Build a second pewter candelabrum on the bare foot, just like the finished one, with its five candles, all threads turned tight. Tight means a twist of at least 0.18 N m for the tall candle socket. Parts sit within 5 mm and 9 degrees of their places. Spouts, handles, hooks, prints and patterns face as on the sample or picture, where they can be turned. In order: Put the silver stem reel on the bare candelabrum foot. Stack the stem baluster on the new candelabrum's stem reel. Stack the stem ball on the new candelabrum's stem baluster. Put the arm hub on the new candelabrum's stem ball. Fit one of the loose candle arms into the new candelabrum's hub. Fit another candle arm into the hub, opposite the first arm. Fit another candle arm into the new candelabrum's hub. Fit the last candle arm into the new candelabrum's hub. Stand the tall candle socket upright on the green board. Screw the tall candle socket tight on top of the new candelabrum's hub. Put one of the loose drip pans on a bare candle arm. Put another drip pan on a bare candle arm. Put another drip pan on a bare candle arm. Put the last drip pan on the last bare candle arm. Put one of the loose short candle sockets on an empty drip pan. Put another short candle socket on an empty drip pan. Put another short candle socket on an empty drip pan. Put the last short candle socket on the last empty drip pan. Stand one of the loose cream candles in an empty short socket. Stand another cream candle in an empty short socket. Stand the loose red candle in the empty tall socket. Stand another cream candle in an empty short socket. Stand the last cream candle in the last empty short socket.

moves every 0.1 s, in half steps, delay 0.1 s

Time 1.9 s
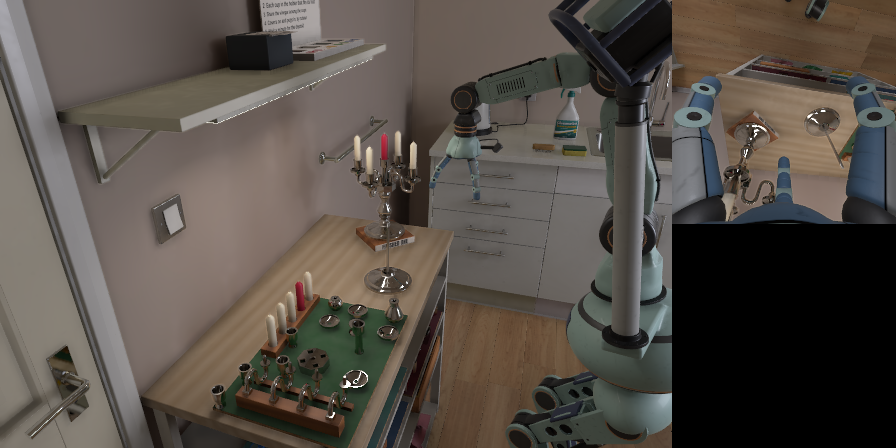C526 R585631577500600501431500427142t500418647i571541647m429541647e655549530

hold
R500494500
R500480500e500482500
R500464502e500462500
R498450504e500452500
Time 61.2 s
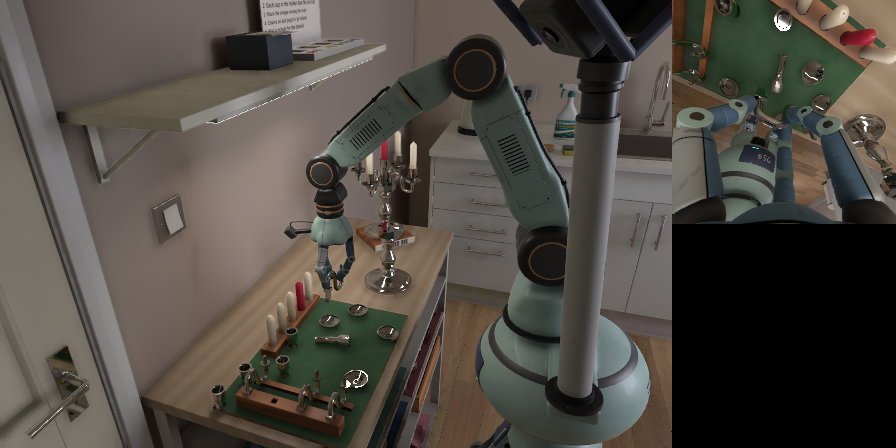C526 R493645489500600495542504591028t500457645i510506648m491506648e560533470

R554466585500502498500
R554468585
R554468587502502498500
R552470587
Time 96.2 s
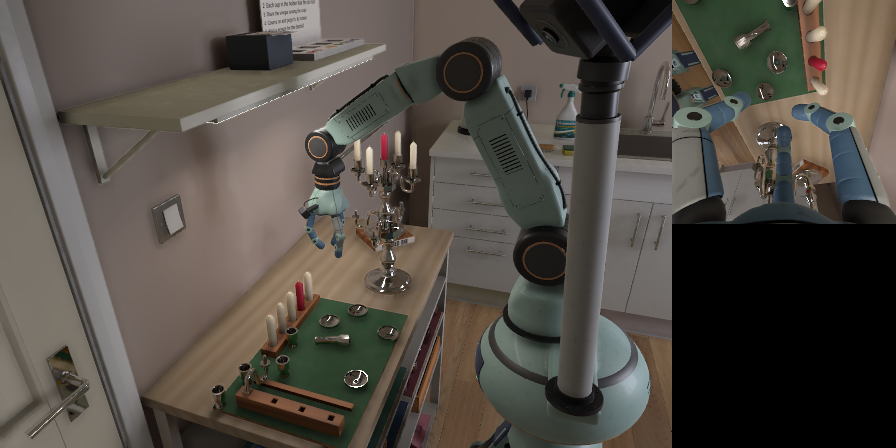C526 R488640509498600499461501592043t500450647i516509647m484509647e558536477

R445532409498534500500
R446532411500532498500
R446534411500532498500
R445534411500532500500
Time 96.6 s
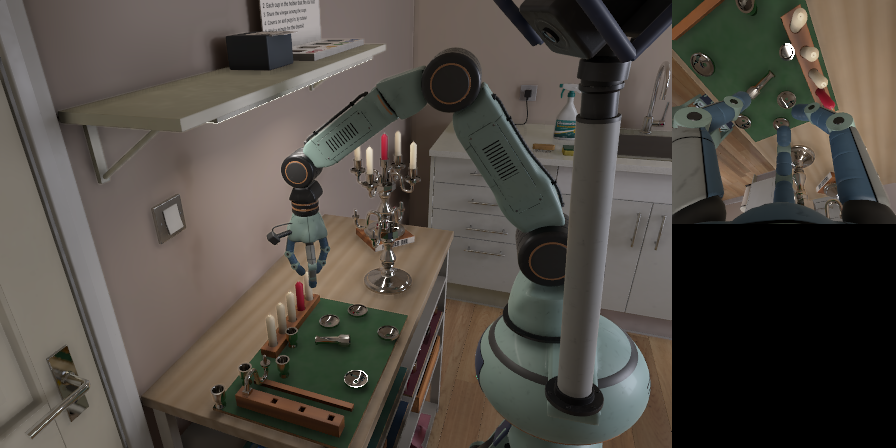C526 R476647489499600499485501599043t500450647i516509647m484509647e549540472

R446536411500532500500
R446538411502532498500
R444540413502532498500
R446540415502530500500
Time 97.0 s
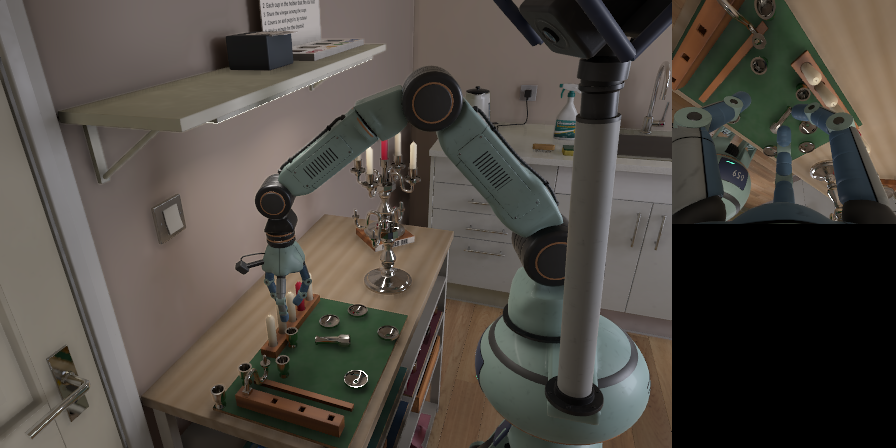C526 R465655470501600500510500600043t500450647i516509647m484509647e538547465

R448540417502528500500
R452538428504526500500
R461536441504522500500
R471528456502516502500
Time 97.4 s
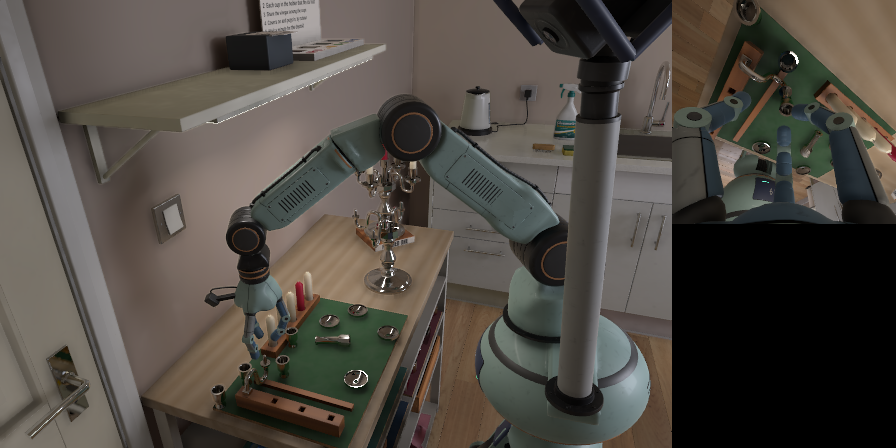C526 R453663452502600502531497595043t500450647i517509647m484509647e527557456

R480522469500510502500
R490510485500506502500
R497504496
hold
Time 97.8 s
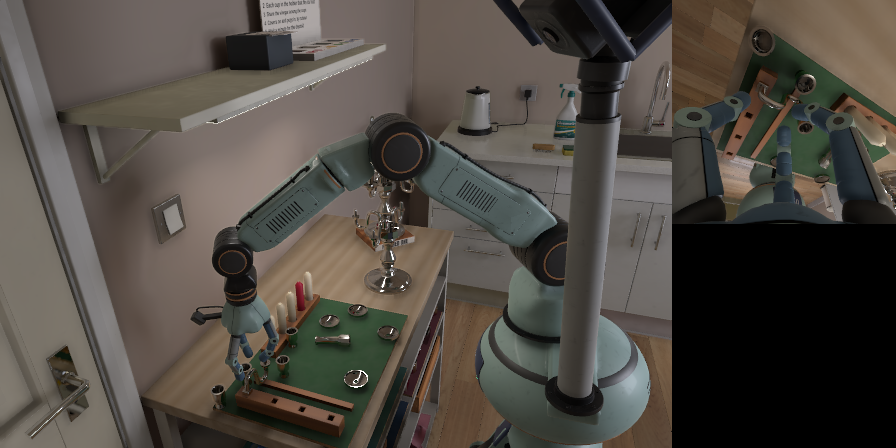C526 R449668445501600503539497592043t500450647i517509647m484509647e523563452

hold
R502512502500498500500
R501526504500496502500
R501536504
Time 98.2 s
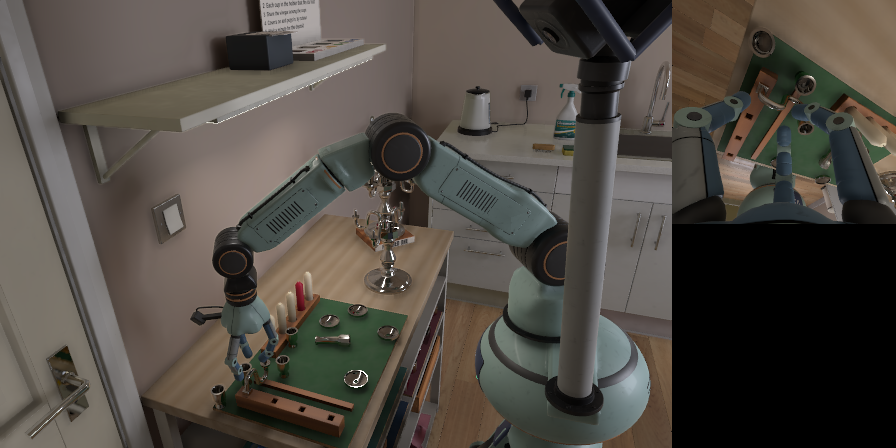C526 R449669445501600503539497592043t500450647i517509647m484509647e523563452

R502536502
R500532500
R500524500
R500512500
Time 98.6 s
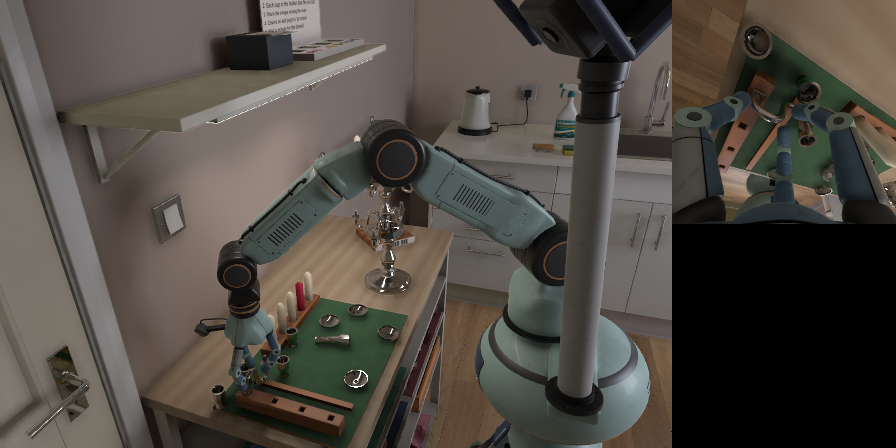C526 R449676446500600503538497593043t500450647i517509647m484509647e521566452

R500504500
hold
hold
Rt500507500i495497501m505497501
hold
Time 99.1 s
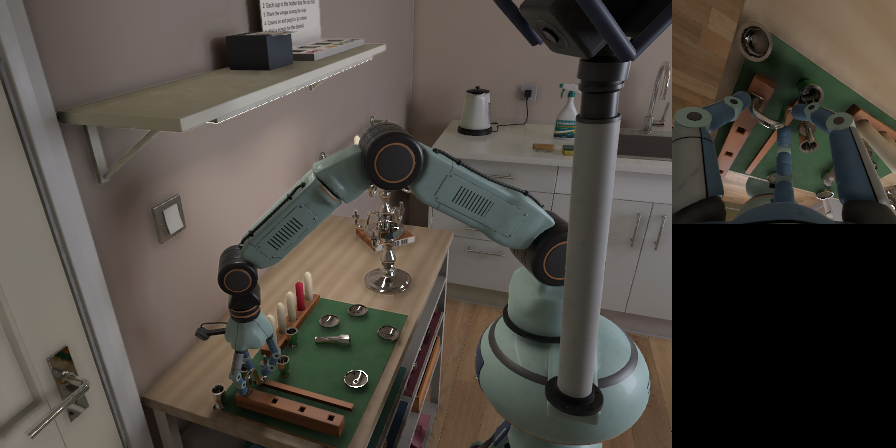C526 R449678446500600503538497593043t500450647i516509647m484509647e520567452

hold
Rt500508499i494496499m506497499
Rt500510499i494497499m505497499
Rt500512498m506497499
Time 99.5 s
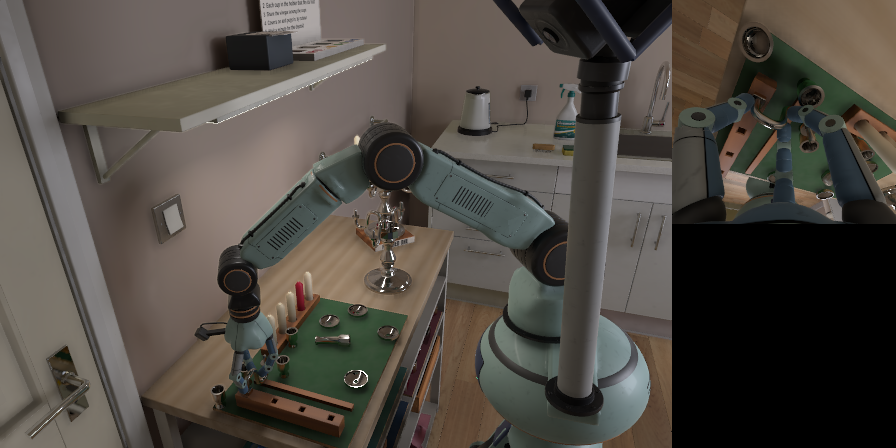C526 R449678445500600503538497593031t500454647i510506648m489507648e520567452

Rt500514497i496498498m507496498
Rt500515497i494496497m507495498
Rt500515496i492495495m508493496
Rt500516496i490494494m510492494
Ri490493494m509491494
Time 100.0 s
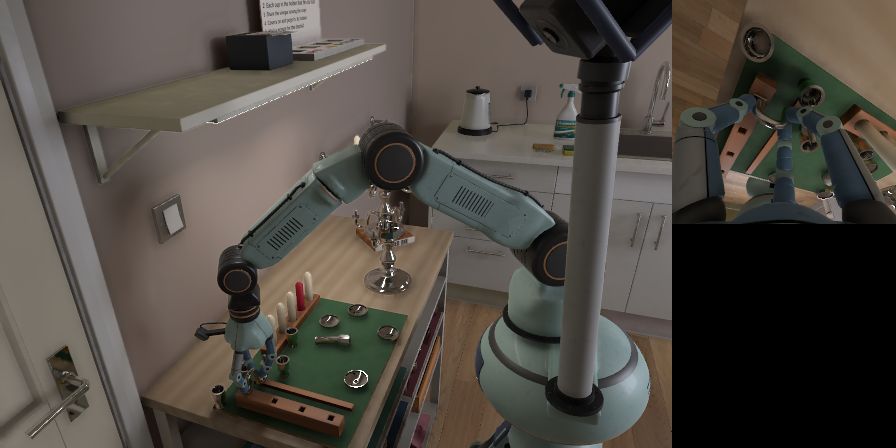C526 R449678445500600503538497593029t500456647i509505648m490506649e520567452

Rt500517496i490493494
hold
R502494502
R502486502
R502474502
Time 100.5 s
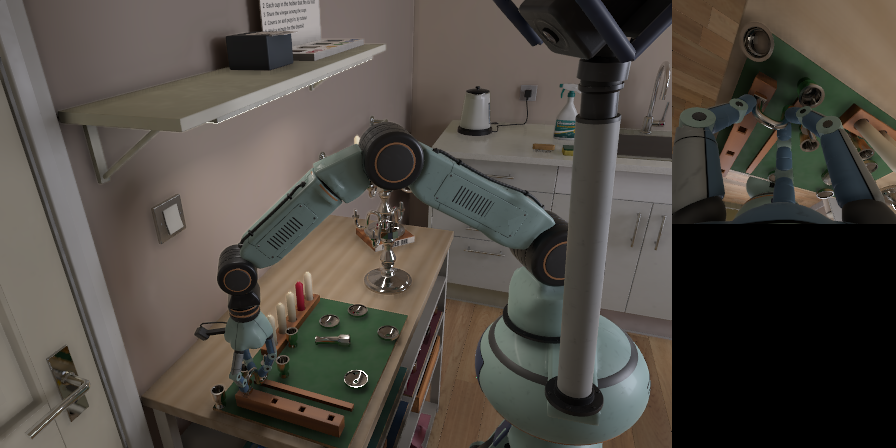C526 R449677445500600503538497593028t500457646i509505647m490506649e520566452

R502464502
R500456502
R502452502500502500500
R513460510500506500500t500487503i501504501m503504499
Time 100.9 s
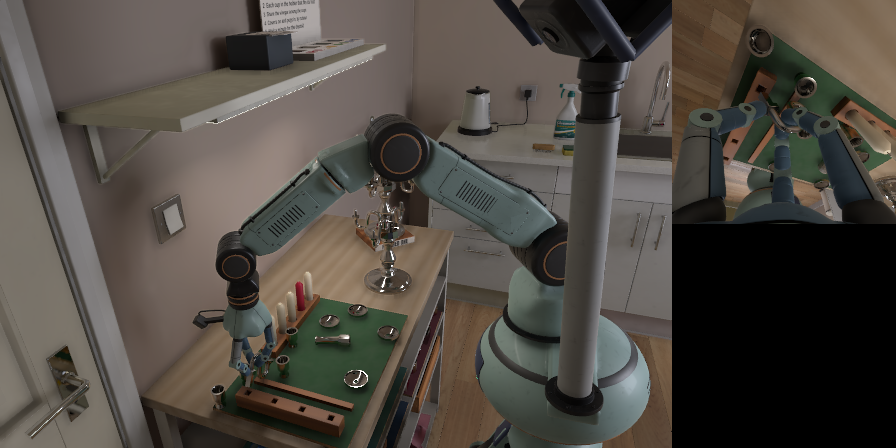C526 R449670446500600503538497593012t500470643i505501645m493501646e523563452

R528468520500512500500t500480503i504507503m502508499
R546466534500522500500t500480503i505509504m502510500
R561462546500528500500t500491501i501503501m501504500
R574460553500532500500t500501500i498498499m500499500
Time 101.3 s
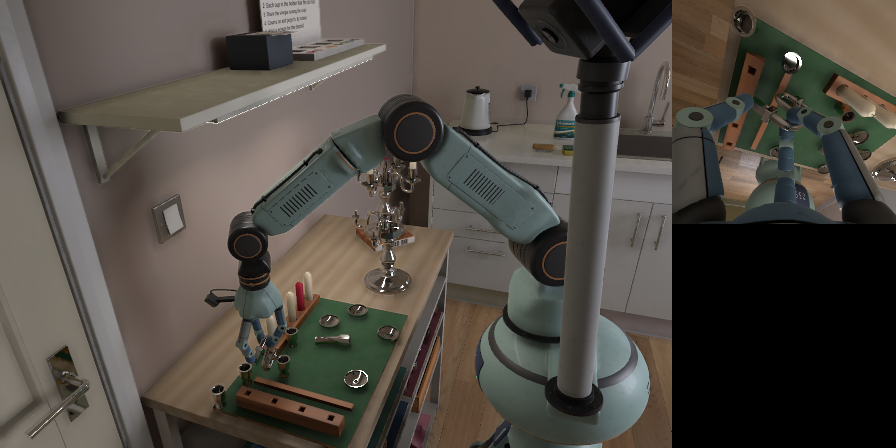C526 R456662451500600503549498587032t500451647i510508648m494509647e529555455

R581460560502534500500t500505500i495493497m500493500
R583462563502536500500t500505500i492491495m500489499
R581464562500536500500i492491494m502489498
R581466562500536498500t500502500i491493494m504490497
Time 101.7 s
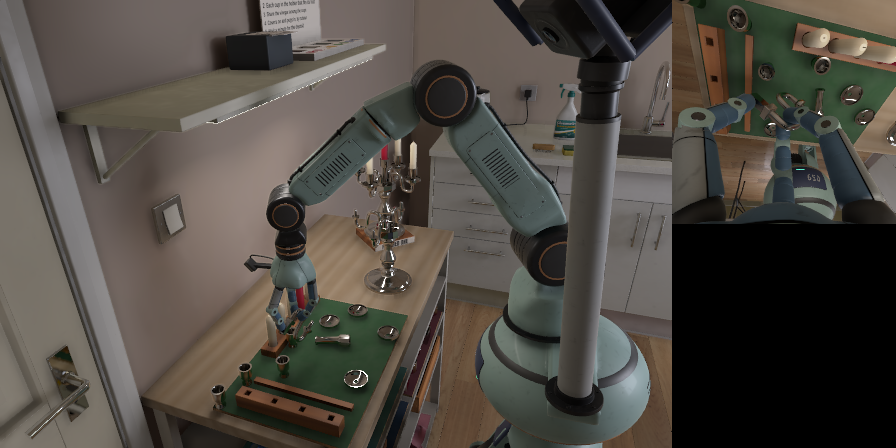C526 R474654464499600503570499572025t500455647i507501646m491501647e543542461

R581466564500536498500i493498496m506497497
R581468566500534500500
R580468568500536500500
R580470568500536498500i504507504m501510501
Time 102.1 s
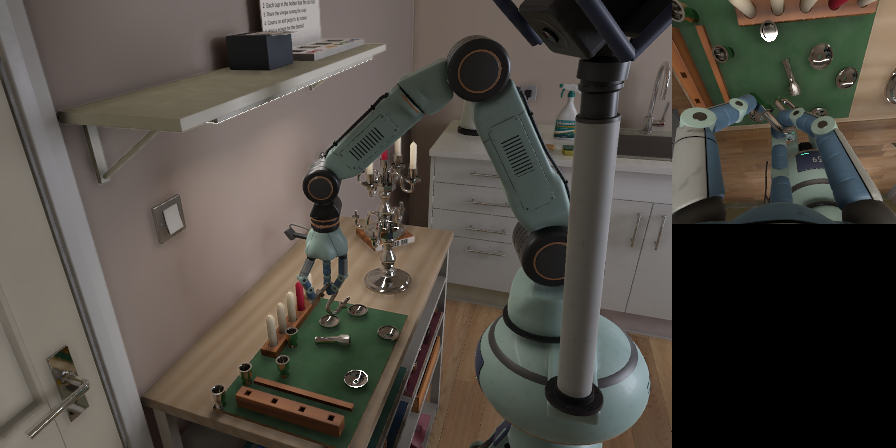C526 R491647478499600502586500551022t500457647i503499644m492497646e559533465

R578472568500536498500i507512505m500511500
R578472570500536498500i507511505m500511500
R578472574500536498500m501508499
R577476576500536498500i501500500m503503499
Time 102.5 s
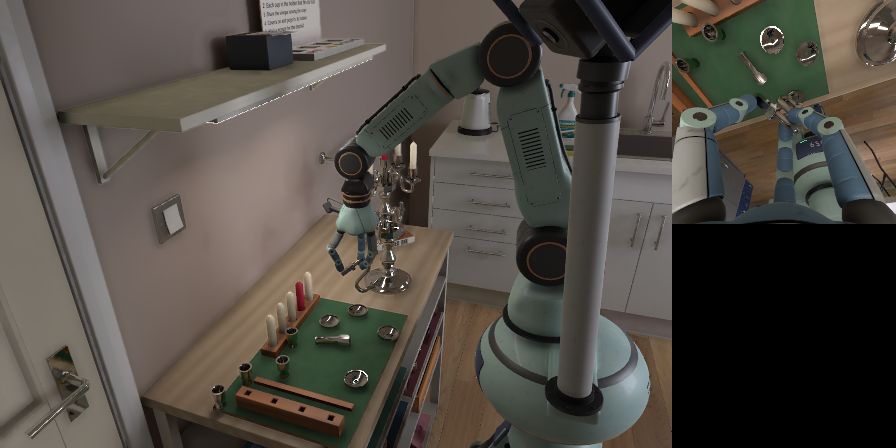C526 R508641494500600502597500526031t500457647i511510649m491508647e573528467

R575478576500536498500i497493497m505498499
R571478577500536498500m503492499
R571480581500536496500m501489500
R568484587500536496500m501489499
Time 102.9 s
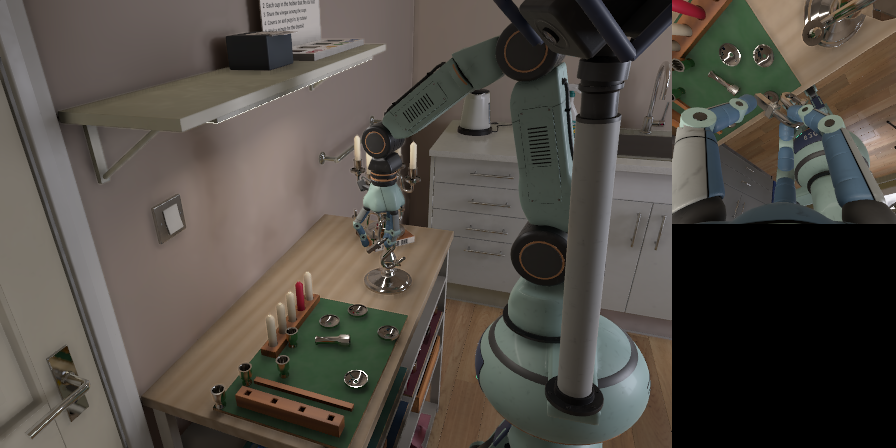C526 R524636510500600501600500499028t500457647i512505648m493506647e582526467

R564486588500536498500
R557490592500536498500
R547494592500534496500
R534498587500530496500
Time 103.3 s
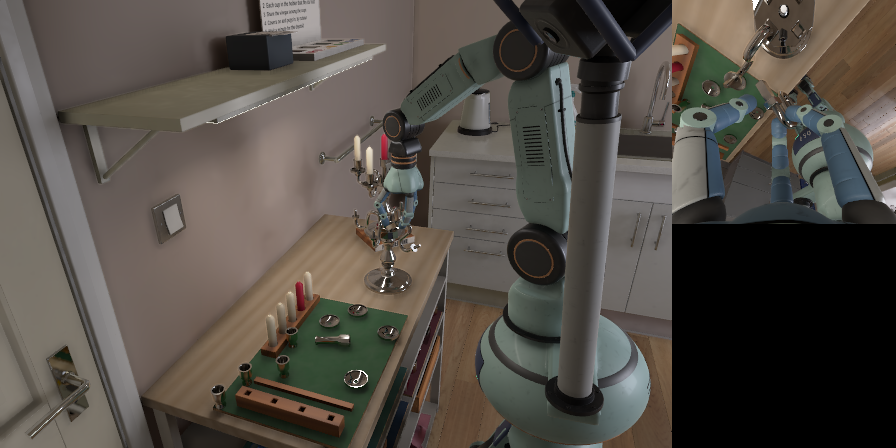C526 R538634529501600499596499472027t500457647i511504648m492497647e583526470

R521502577500526496500
R511502560500520498500
R503502541500514498500
R499502522
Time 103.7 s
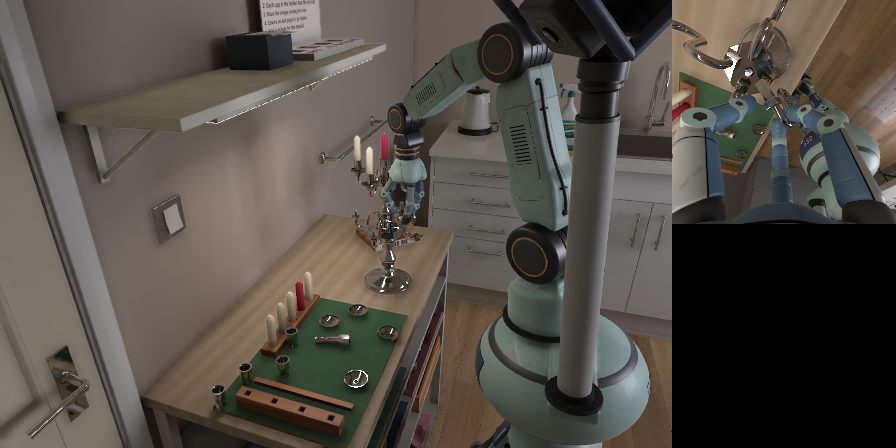C526 R542634544503600498589497455027t500457647i511504648m492497647e579529479

hold
hold
hold
R500486500
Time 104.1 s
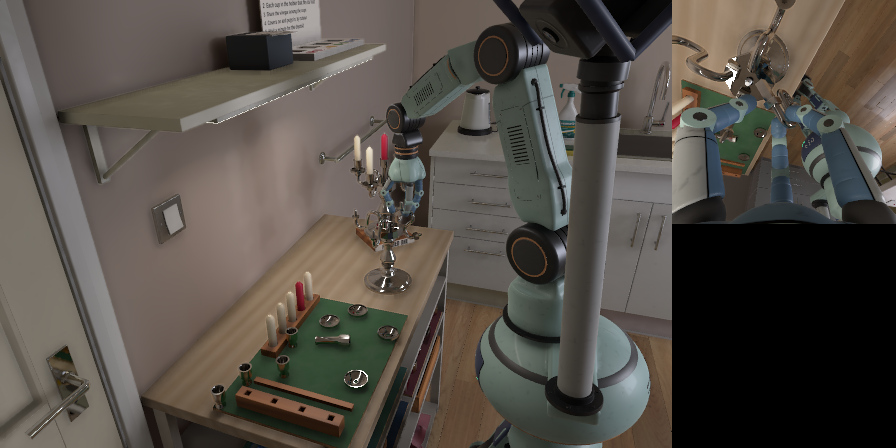C526 R542634546503600498589496454027t500457647i511504648m492497647e578529481

R500474500
R498464500500500502500
R494460499501498506500
R488456501501496508500
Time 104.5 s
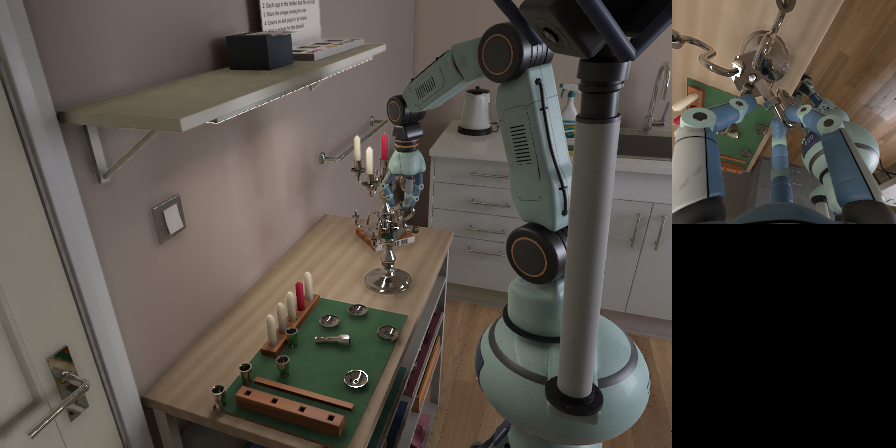C526 R541628546502600499589498454027t500457647i511504648m492497647e579529479

R480450500501496510500
R468448500501494512500
R456446501500494514500
R443456501501494512500
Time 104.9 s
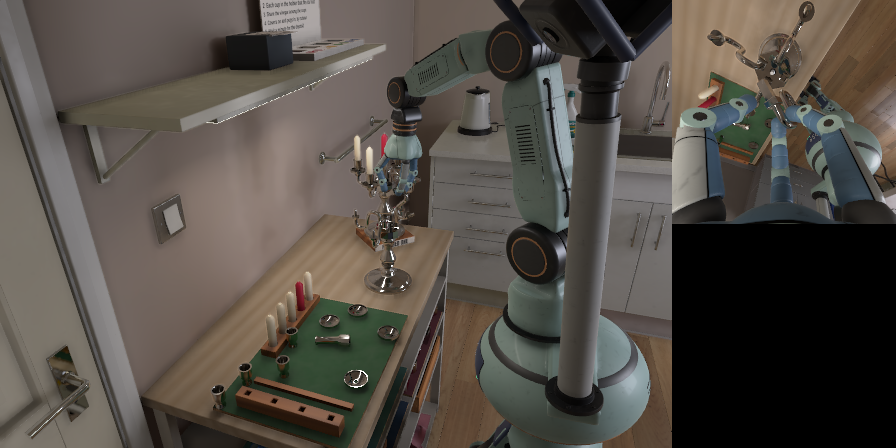C526 R536618545494600500590505458027t500457647i511504648m492497647e582527475

R433470502503494512500
R429486501503492510500
R427498501501492510500
R427514503501492508500
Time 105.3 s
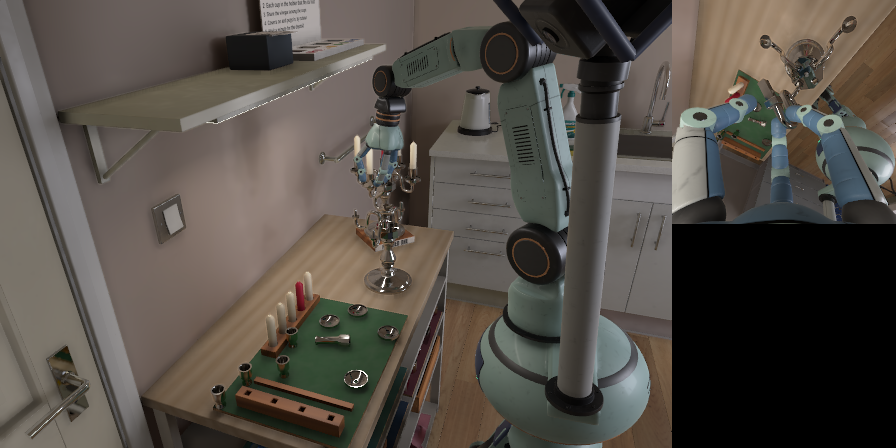C526 R521612546486599500592513463027t500457647i511505648m492497647e580528476

R429524505503492506500
R431534504503492506500
R437542504501492504500
R443550505502492502500
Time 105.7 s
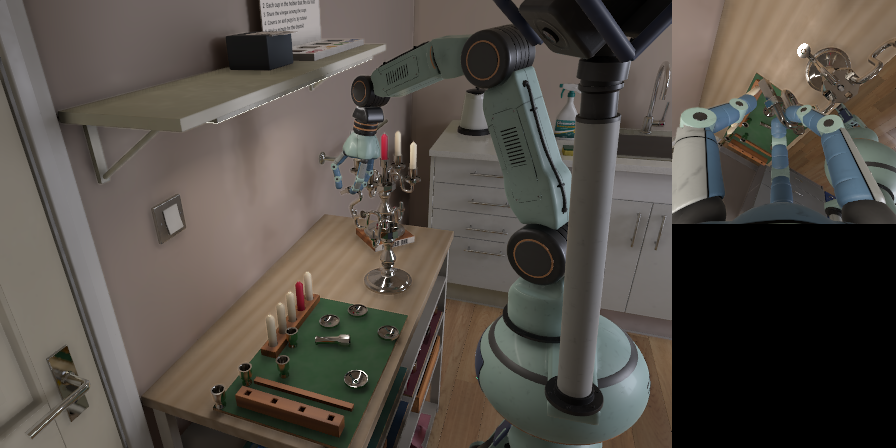C526 R506618546482598501593518468027t500457647i511505648m492497647e573531482

R449556506502492500500
R453560506502492498500
R457564507502492498500
R461566507502492496500
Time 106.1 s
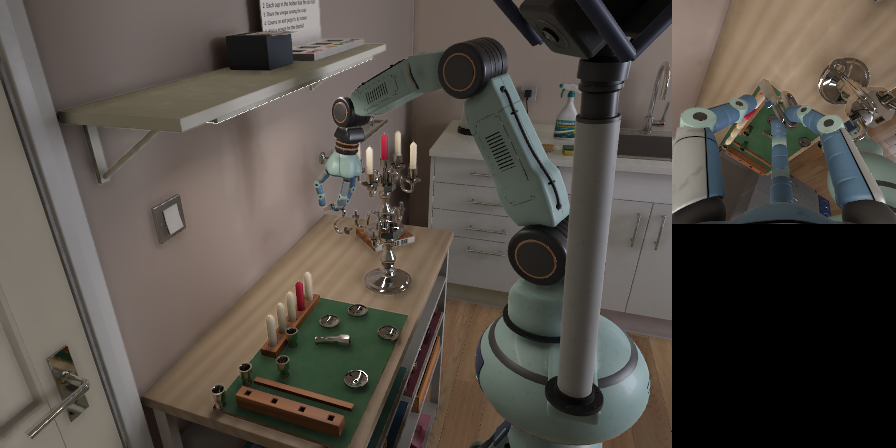C526 R495631548483599501595517474027t500457647i511505648m492497647e563537489

R467568508503490494500
R471572508501490494500
R475572509501492492500
R481572510501492490500
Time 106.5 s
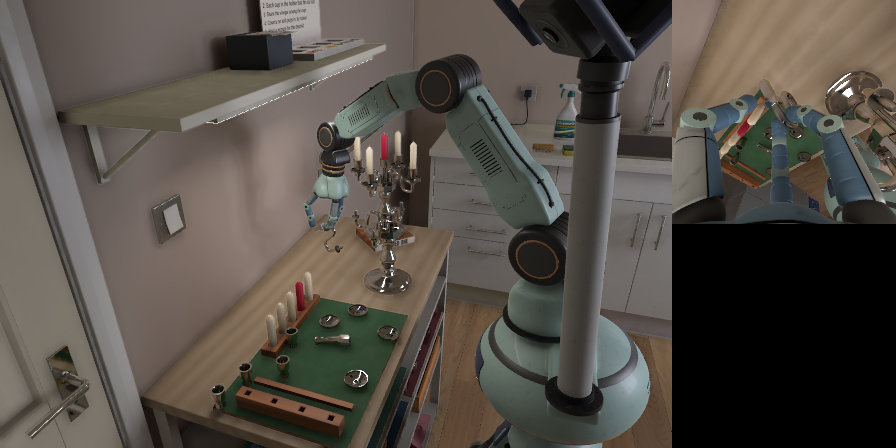C526 R487646549487599500597512481027t500457647i511505648m492497647e554545495

R489572509501490488500
R497566510501490488500
R503556508499492490500
R509546509499494492500
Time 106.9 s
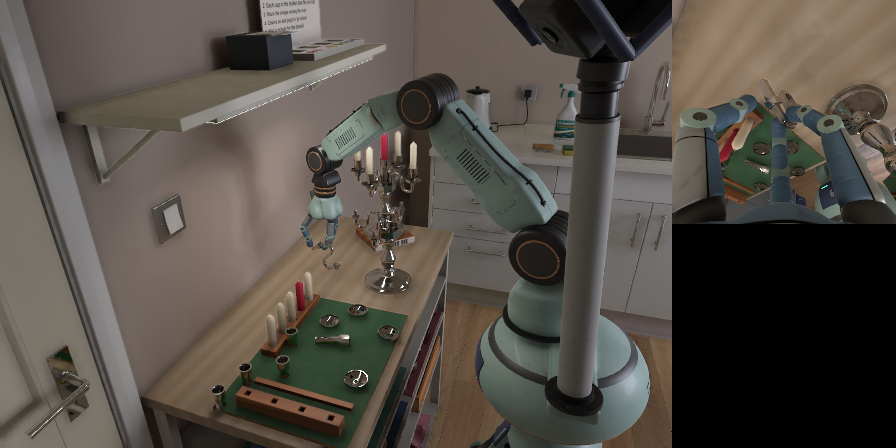C526 R486661552496600500599504488027t500457647i511505648m492497647e545554501

R513538510501496492500
R515528508501496492500
R513520506501496494500
R508518503500498496500
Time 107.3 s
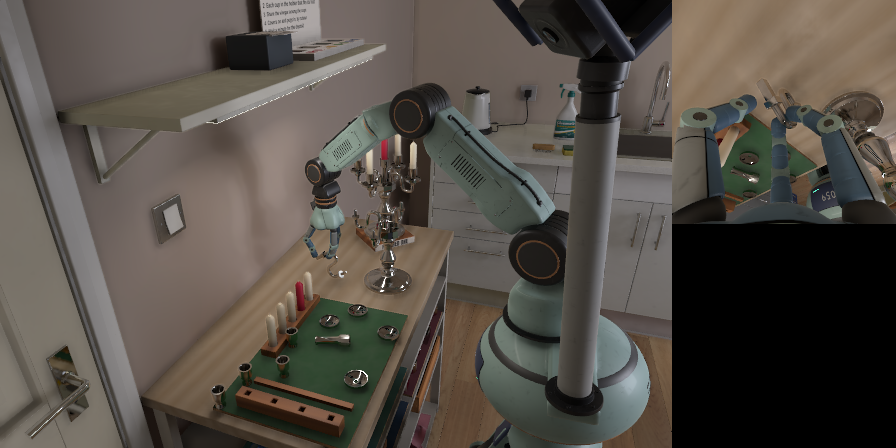C526 R488669553502600500600498492027t500457647i511505648m492497647e542560504

R502518500
R498516500
R496514501
R489508505
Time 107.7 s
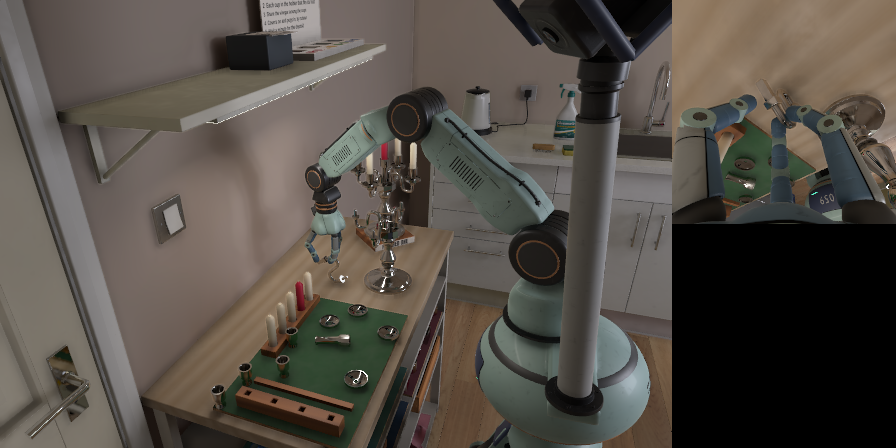C526 R489673554504600500600496492027t500457647i511505648m492497647e540562505

R485504508
R483504508i498498499m500511501
R485506508
R485504508i498497498m500511500
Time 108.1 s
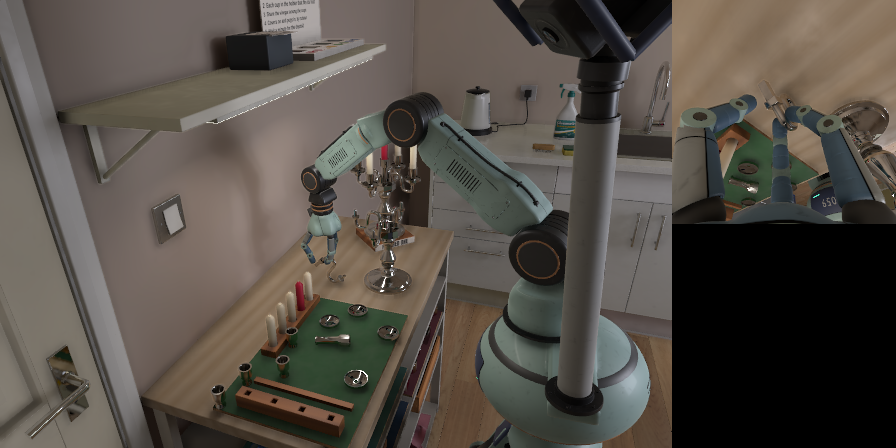C526 R486674555504600500600496492026t500457647i510504647m492501647e539565506

R483504510i498497498m500510500
R483506508i498497498m501501499
R485508508i498497498m502496498
R485508508m501493499
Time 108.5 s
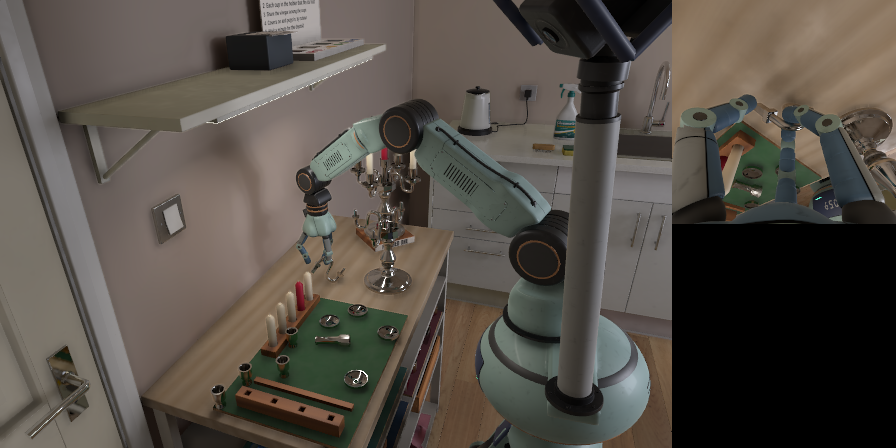C526 R482676557504600500600496492028t500457647i509501646m492510647e536568508

R485510508m501493500
R485508508m501492500
R487508506m502493499
R491506505m503495498
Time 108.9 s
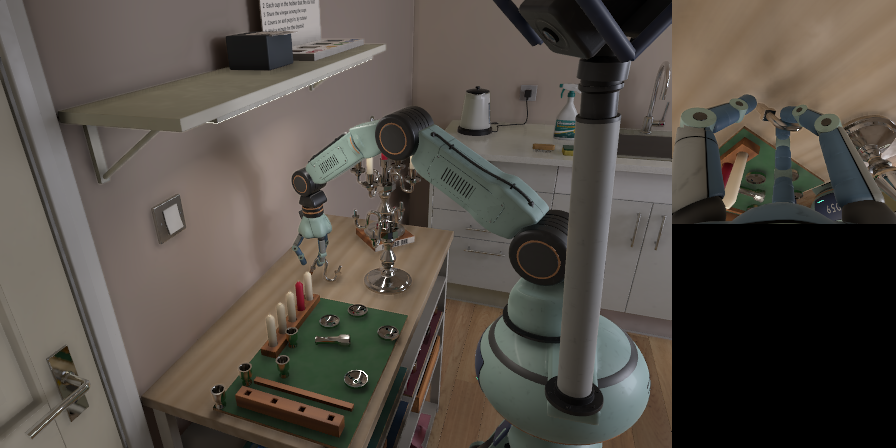C526 R479678559504600500600496492024t500457647i508499645m492502647e534572509

Rm505499497
Rm505504498
Rm503509499
R500498498m501510499
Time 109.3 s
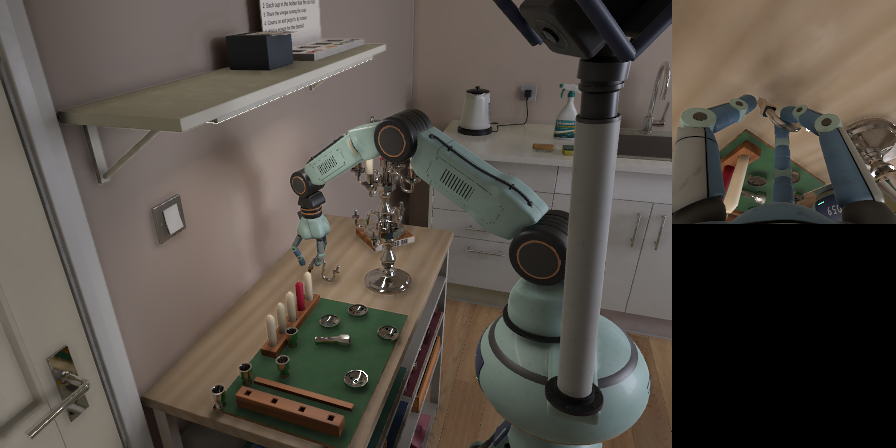C526 R478678559504600500600496492022t500457647i508499645m495501646e534574509

R495502495m499506501
R489504491m497501501
R487506490m495496502
R487506490m498496501
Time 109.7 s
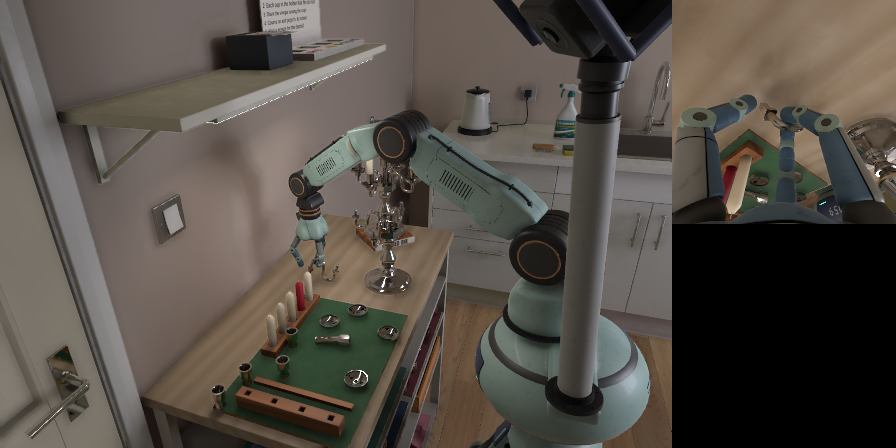C526 R477679558503600500600497492025t500457647i508499645m493508646e533574509

R487508492m500495500
R487508494m503495499
R486510496m505494498
R488510499m507496497
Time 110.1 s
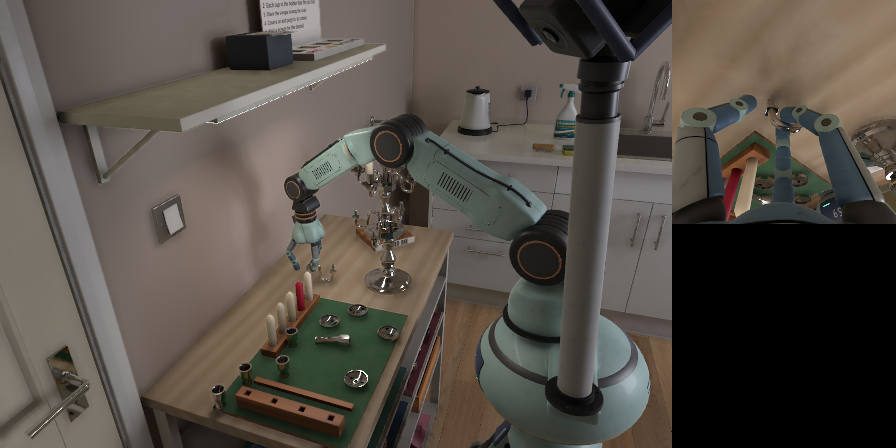C526 R474680556504600500600496492024t500457647i508499645m492503647e531576508

R492508499m507499497
Rm502502499
Rm499502500
Rm498502500
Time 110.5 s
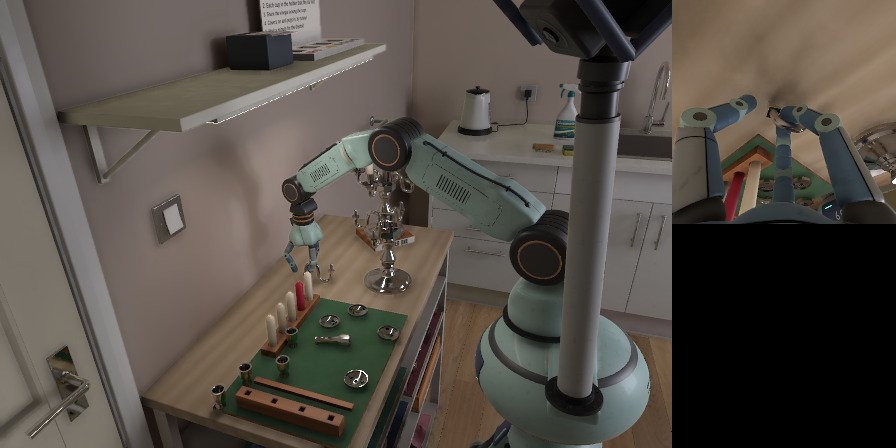C526 R472682556504600500600496492022t500457647i509499645m495502646e530578508

hold
Rm499501500
R500500500500498500500
R500500496500492504500
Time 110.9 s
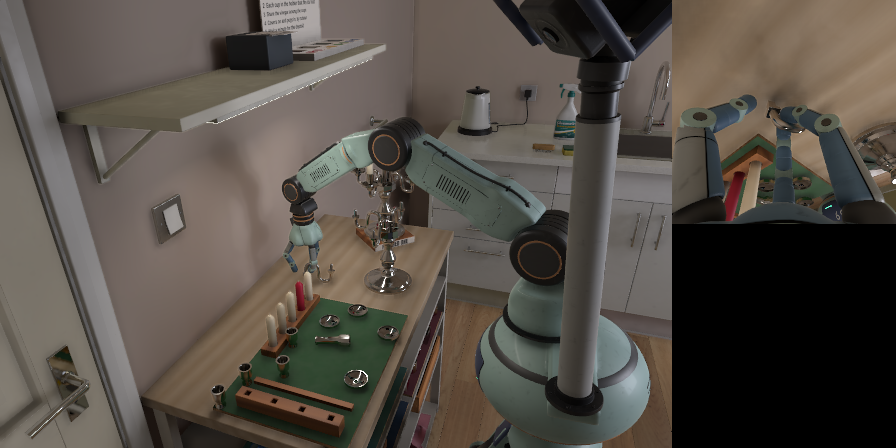C526 R472682556503600500600497492024t500457647i508499645m493504646e530578508

R501498494499486506500
R503498492501484506500
R503500492501484506500
R501498492499486506500
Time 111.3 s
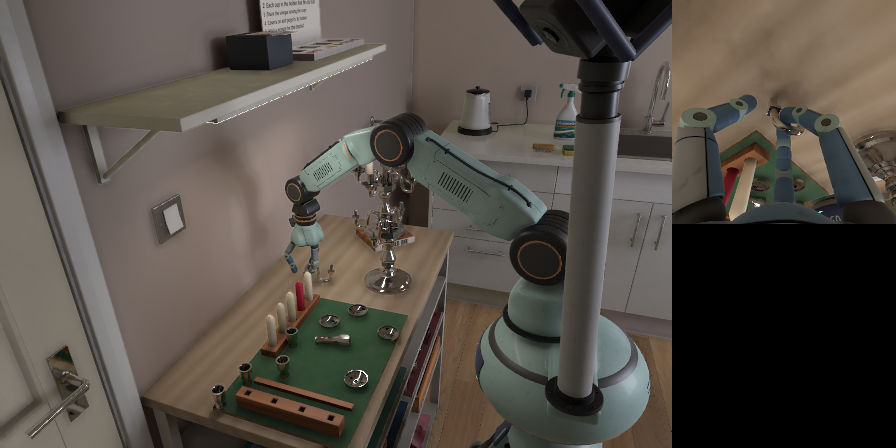C526 R473682555500600501600500502024t500457647i508499645m493504646e531576508

R501498494499488506500
R502500498500492502500
hold
hold
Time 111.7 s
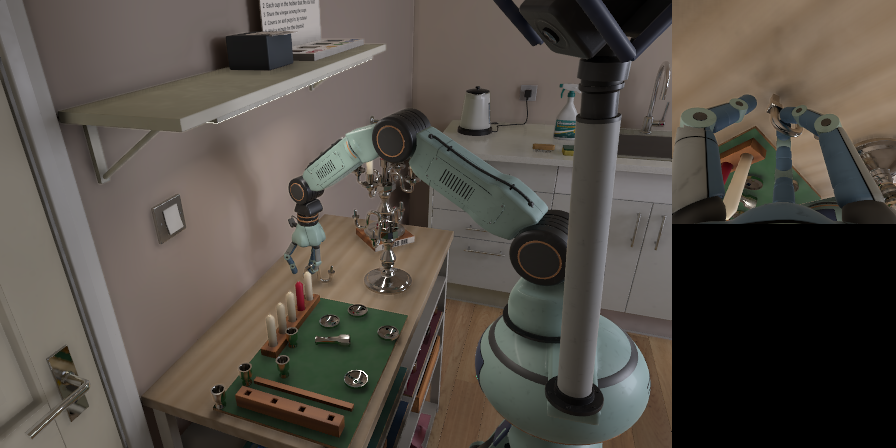C526 R473681554497600500599503510024t500457647i508499644m493504646e533573507

hold
hold
Rt500496500i499502501m498502500
Rt500493500i503507501m495503500
Rt500493500m495503500
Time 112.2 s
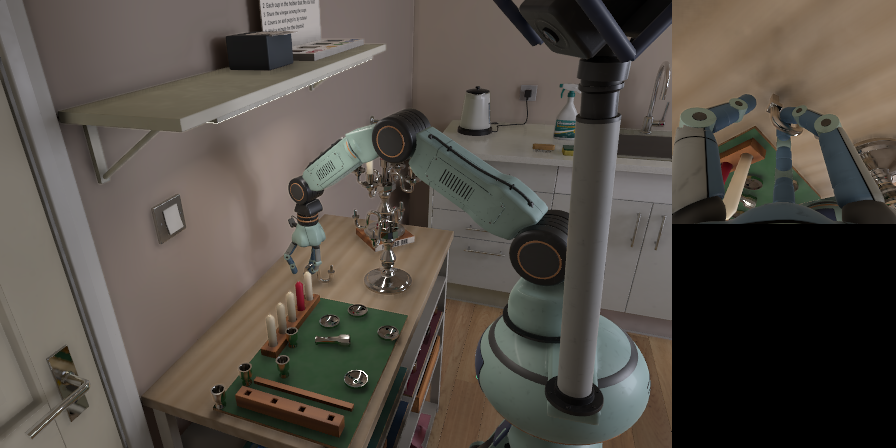C526 R473681554497600500599503510025t500455647i507500645m492504646e532573507

Ri504505500m495503500
Ri506504501m494504501
Ri507504502
Ri505503501
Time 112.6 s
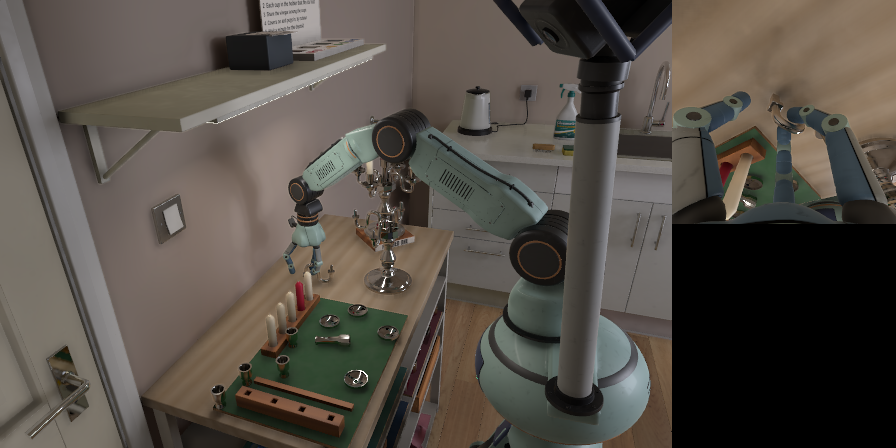C526 R473681554497600500599503510038t500450647i512507646m486508647e532573507

hold
Ri501501500
hold
hold
R506500501500500502500
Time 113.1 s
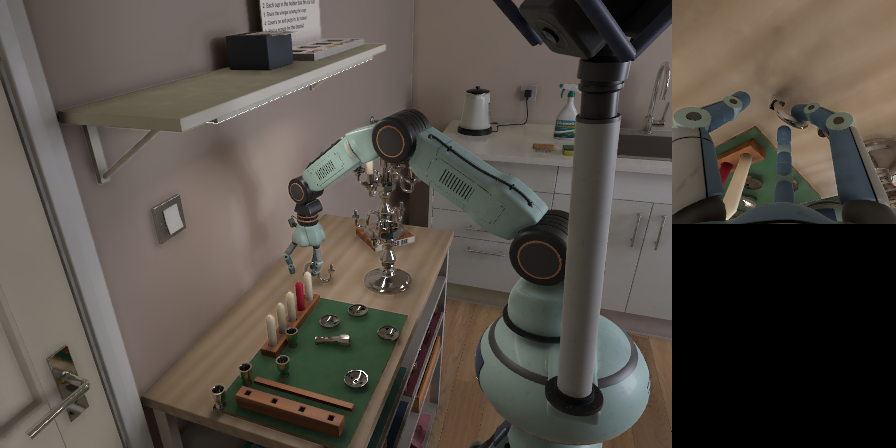C526 R473681554497600500599503510043t500449647i516509646m484510647e532573507

R512502499500500504500
R514502500
R514500502502500502500
R514500502502500502500
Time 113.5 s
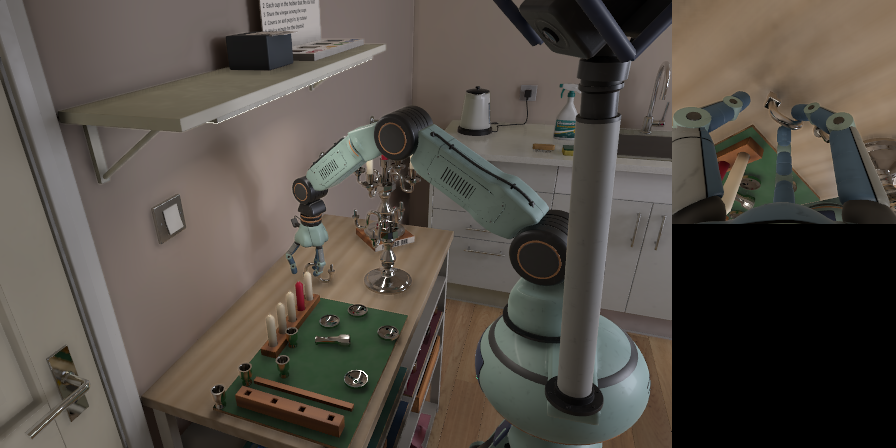C526 R475682554495600500599505510043t500449647i516509647m484510647e534572507

R514502502501500504500
R514502502
R514502500500500502500
hold
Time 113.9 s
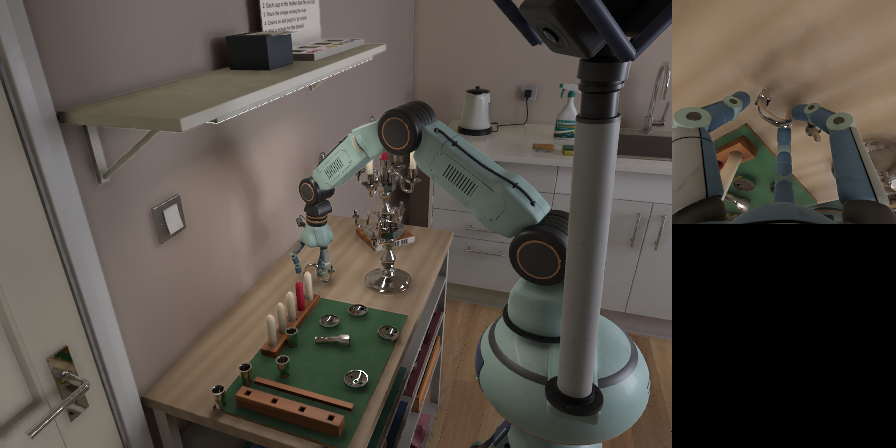C526 R478682555493600501599507510043t500449647i516509647m484510647e536569507

hold
hold
Ri494497500m506496500
hold
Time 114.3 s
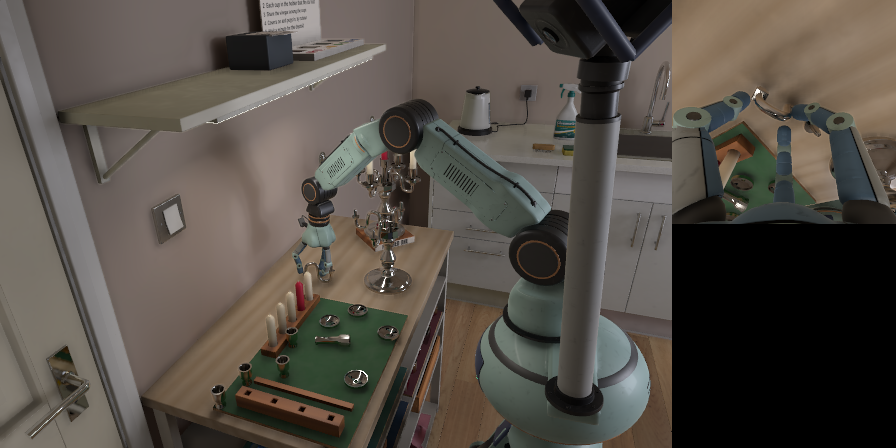C526 R479682554492600501599508510043t500449647i516509647m484510647e536568507

hold
Ri496498500m503498499
Ri498499500
Ri499499500
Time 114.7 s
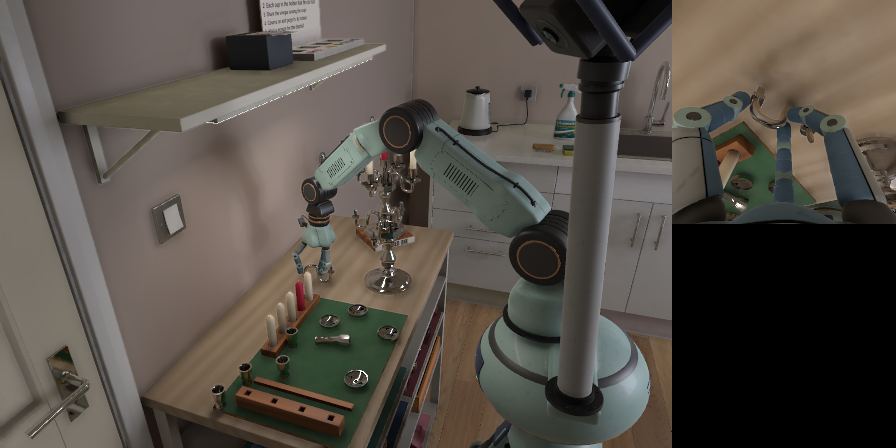C526 R479682554492600501599508510035t500449647i511507647m489506647e536568508

hold
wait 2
Rt500506500i497498500m503498500
hold
hold
